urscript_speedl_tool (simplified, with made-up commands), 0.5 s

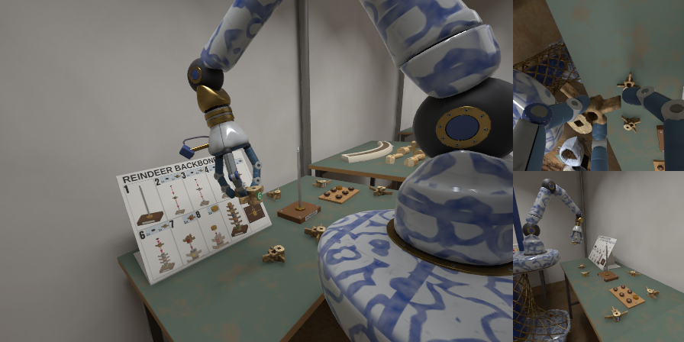R -41 167 479, 23 96 -14, 8 12 99, 36, tips 0 -19 147, 34 19 147, -16 11 148. Base. Camera 1168, -2 26 97, 100 8 0

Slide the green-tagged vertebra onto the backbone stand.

speedl(in_tool([-0.020, 0.029, -0.152, 0.10, 0.06, 0.39]), a=5)
rq_move(217)
set_thumb([0.000, 0.000, 0.000])
set_index([0.000, 0.000, 0.000])
set_middle([0.000, 0.000, 0.000])
set_base([0.000, 0.000, 0.000])
